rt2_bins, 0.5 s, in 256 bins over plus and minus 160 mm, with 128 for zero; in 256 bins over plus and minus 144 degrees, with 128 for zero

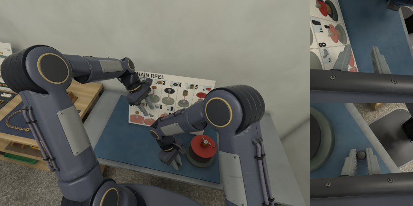R 300 -8 40, -21 -45 -87, -91 42 0, 17. L 451 177 191, -13 -49 -86, -96 26 0, 38. Base. Camera 48 24 728, 63 19 -75, 29 -96 0

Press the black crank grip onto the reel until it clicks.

0 129 101 168 128 128 137 254 128 128 128 128 128 128 168 128 128 128
